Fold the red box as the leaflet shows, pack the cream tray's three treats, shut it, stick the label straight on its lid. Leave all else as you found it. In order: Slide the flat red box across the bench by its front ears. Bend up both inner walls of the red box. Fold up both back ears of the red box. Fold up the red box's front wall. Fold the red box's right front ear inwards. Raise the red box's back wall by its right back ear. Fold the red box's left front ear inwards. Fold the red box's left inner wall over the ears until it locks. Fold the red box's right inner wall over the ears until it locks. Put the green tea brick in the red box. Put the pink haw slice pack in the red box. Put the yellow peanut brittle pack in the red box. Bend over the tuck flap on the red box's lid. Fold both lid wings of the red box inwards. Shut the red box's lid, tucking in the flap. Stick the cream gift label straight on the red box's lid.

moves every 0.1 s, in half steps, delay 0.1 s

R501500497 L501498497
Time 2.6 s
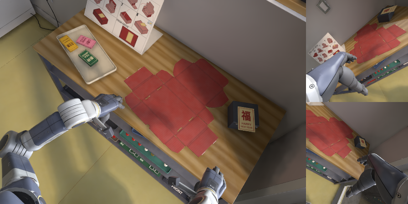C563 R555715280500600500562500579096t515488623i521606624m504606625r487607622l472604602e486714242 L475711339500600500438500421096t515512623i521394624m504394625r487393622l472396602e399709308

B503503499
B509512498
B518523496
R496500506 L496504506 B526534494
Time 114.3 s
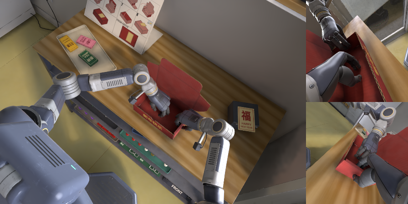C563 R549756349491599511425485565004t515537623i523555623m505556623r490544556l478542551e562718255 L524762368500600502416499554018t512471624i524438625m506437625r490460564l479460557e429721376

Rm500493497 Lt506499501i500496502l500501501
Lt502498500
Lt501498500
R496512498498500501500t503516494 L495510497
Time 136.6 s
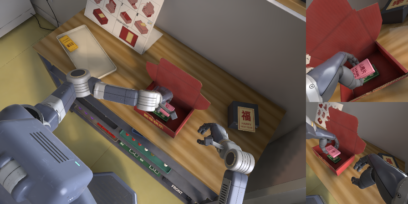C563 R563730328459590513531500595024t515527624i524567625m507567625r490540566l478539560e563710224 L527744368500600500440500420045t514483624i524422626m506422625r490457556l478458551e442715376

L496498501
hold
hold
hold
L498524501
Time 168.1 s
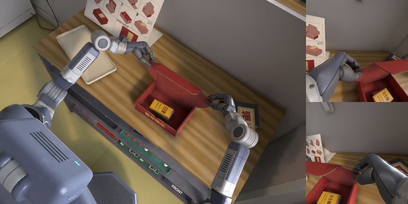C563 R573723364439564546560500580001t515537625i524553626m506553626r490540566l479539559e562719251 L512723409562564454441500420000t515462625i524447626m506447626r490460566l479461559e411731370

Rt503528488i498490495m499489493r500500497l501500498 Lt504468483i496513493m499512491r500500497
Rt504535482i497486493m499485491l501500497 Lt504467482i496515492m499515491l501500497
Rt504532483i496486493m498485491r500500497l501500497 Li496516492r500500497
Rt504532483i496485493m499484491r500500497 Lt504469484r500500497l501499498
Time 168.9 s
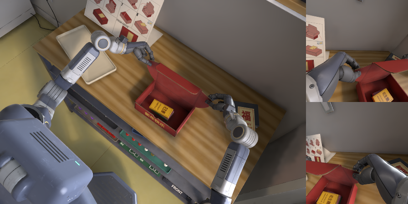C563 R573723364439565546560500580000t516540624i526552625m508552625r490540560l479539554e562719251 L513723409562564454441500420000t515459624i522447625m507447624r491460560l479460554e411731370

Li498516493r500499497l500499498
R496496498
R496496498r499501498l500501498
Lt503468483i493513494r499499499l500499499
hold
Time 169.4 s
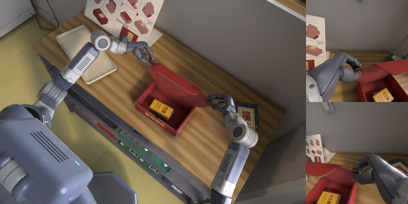C563 R573723364439565546560500580000t516540624i526552625m508552625r490540558l479540552e562719251 L512723409562564454441500419000t517459624i528448625m507447624r491459557l479459552e411731370

Rt504532483r500502499l500501499
Li495515493r500498499
R496498498500502500500 L497500497500496500500
R493498492500520500500 L496500493500480500500
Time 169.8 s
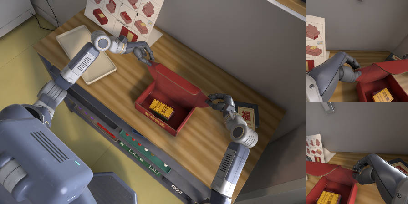C563 R573723364439565546560500580000t516540624i526552625m508552625r490542556l478542551e562719251 L512723409562564454441500420000t515459624i523447625m507447625r490458556l478458551e411731370

R490500488500538500500 L492500488500462500500
R485498486500546500500 L490500482500454500500e489526475
R484498487500548500500 L492500481500452500500
R484498490500548500500 L494500481500452500500
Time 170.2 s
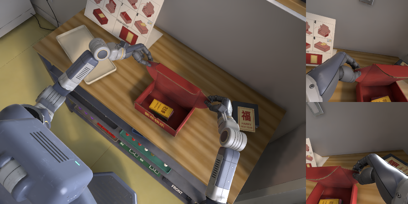C563 R571723363451565558577500564000t516541624i526552625m508553625r490543556l478542551e561722245 L512723407571564470461500408000t515459624i521447625m507447625r490457556l478458551e409736366

R482500492500548500500 L496500480498452501500
R478500490500548500500t506531484m497481489e484522519 L496500477498452501500t506470484m497518489
R475498490500548500500e485518531 L498500473500452500500
R474498491500548500500i494485493m497479488e484516543 L499500472500452500500
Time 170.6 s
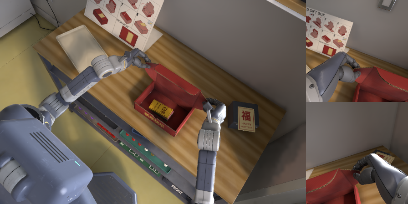C563 R569723361476565572595500533000t515542623i526551625m508555626r490543556l478542551e557727245 L510723405577564497497500400000t513458623i521447625m508444626r490457556l478458551e413741361

R475500492501544502500e486510549 L501500473500456500500m497521488
R483500496501528502500 L500500482500472500500
hold
hold
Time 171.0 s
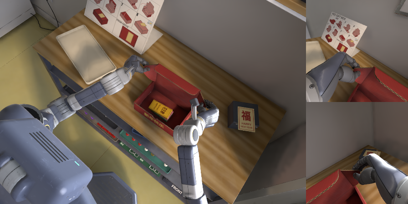C563 R566722359498564577600500503000t515542623i527551625m506555626r490543556l478542551e555730253 L509722401574564521527500404000t513457623i521447625m507444626r490457556l478458551e420742359

Rt508531484i492485492m498478487
R492500499498502501500t508529485i492486493m498481489 L503500492498500501500t507473486i499514493m498519489
R472500501498512501500t508526488i493487494m498482490 L509502474498490501500t507476489i499513494m498517490
R453502501500520500500t508523489i495488494m498484491 L515502456500482500500t507479490i499511495m498516491
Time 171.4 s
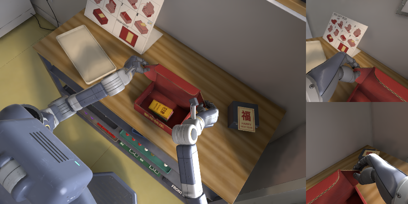C563 R566722359499564577600500502000t514542623i525551625m507555626r490543556l478542551e555730254 L509722401574564522528500404000t513457623i522447625m507444626r490457556l478458551e421742359

R443508499500516500500t507521491i496488494m497483491 L514508446500484500500t506480492i499510496m500515492
R445514494500508500500t507521491i499488495m497487493 L511514446500490500500t504481492m499512494
R450522491502504499500t505521491i499488495m497489494e487514509 L508522448502496499500t502481492m497513493e508510485
R453530488505502496500t504521491 L502530451506500498500i498510496m498511494
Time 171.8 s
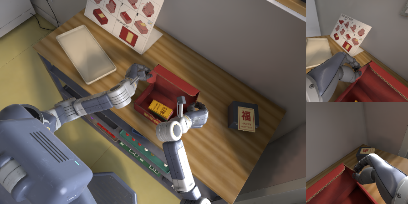C563 R557723358509563577599499489000t518540624i523554625m508552625r490543556l478542551e551732260 L511723392571563531540500408000t518460624i524445626m507447624r490457556l478458551e427743357

R457540481511498491500t502521491i497488495 L495540454512504492500t500481492m499509495
R463548479515496487500t501520491m497489494 L490548458516506488500t497481492i497511496m497511494
R469554476517494486500t501519492e463544432 L487554464518506487500t497482493m499509496
R476558478515494487500e463536429 L488558471516506488500m500508496e434544386
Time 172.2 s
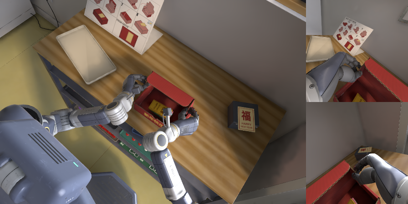C563 R550728353517554583599492485000t519540624i524556626m507553625r490543556l478542551e546739253 L508728385574554540543507410000t519460624i526442626m505448624r490457556l478458551e420750347

R487552485512498492500m499491495 L490552479512504492500e448528394
R494542490510500494500 L495540488509502492500e465514419
R497538490509500495500 L496534493509500492500e467504462
R498534491505500496500 L495532494506500495500e471498491
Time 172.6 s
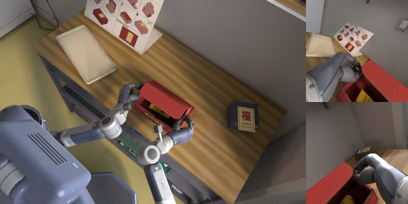C563 R548735349522540589597485483000t517539624i523554625m505551624r490543556l478542551e539745240 L504736381579540546545514412000t517460624i525444625m505448624r490457556l478458551e408757325

R499524496t501520492i498489496m501494497 L496522498t499481492m500506497e482498497
R502514499496500501500 L498514501e494500500
Le498500501
hold
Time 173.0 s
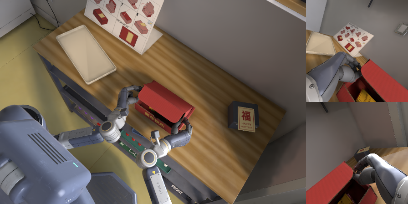C563 R548738347523535591597483482000t518538625i523554625m506550624r490543556l478542551e537746237 L504738380580535548546516413000t517461625i525445625m505449624r490457556l478458551e404757324

R500500500500500500500
Rt499521491i498490496m499495497
hold
hold
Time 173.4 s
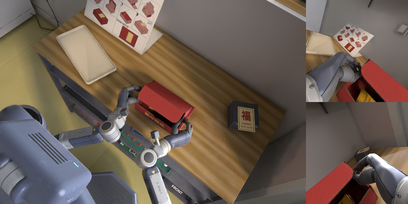C563 R548738348524534591597483481000t518538625i523553625m507550624r490543556l478542551e537746237 L504738380580535548546516413000t517461625i525445625m505449624r490457556l478458551e404757324

Rt499521492i498491496m499496498
Rt500510497i499496498m500498499 Lt498479491i497510496m500505497
Rt500499500i499500500m500501500
Rt500498500i500502500m500502500
Rt500497500i500503500m500503500
Rt500497499i500504500m500505500
Rt499492500i501509501m501511501r500499502l500499502
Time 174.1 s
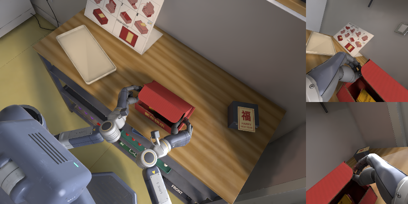C563 R548738347523535591597483482004t518535625i524555625m506552624r490543556l478542551e537746237 L504738380580535548546515413000t517461625i525445625m506449624r490457556l478458551e404757323

Rt498485499i500516500m500519501r500499504l500499503
Rt498481500i500521500m500519501r500497505l501498506
Rt498486500m500517501r500499506l500499504
Lt497478491m500504498
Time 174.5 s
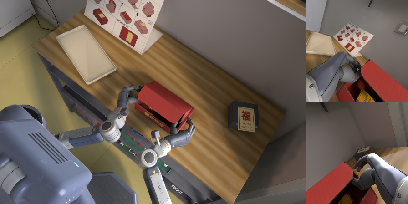C563 R548738348523536591597483482034t516521624i524571625m507569625r490541560l478540554e537746237 L504738380580535548546515413000t517461625i525446625m506449624r490457556l478458551e404757324

Rr500501503l500500502
Rm500502500r500500502
Rr500500502
Rl501500502
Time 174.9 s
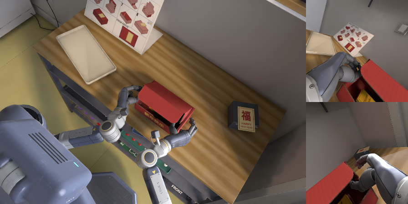C563 R548738348523536591597483482051t515514625i524580625m507579625r490540564l478540557e537746237 L504738380580535548546515413000t517461625i525445625m506449624r490457556l478458551e404757324

Rr500500501 L500512500498500504500
L499512498498498504500
R497498500498500501500l500499501e486510499 L500512497495498504500
R497498500496500501500e461524494 L500512500
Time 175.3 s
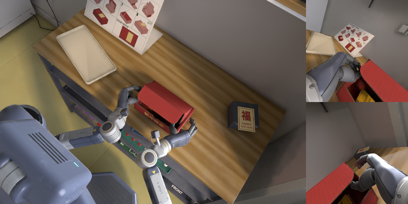C563 R548738348523536591597483482051t515514625i524580625m507579625r490540566l479540559e537746237 L503739380580535550547515413000t517461625i525446625m506449624r490457556l478458551e405757323

Re441532490
Re434532491
Re433530492
Re432526495
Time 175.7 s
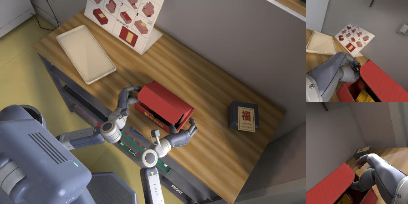C563 R547738348523538590597484482051t515514625i524580625m507579625r490540566l479539560e526752236 L503739380580535550548515413000t517461625i525446625m506449624r490457556l478458551e405757322

R497500497e438520495 L500510500498500504500
R486500480e475504480 L502512499496492501500
R475500461500498500500e526486459 L503516497493482498500
R493498443494490502500 L503516495493476498500
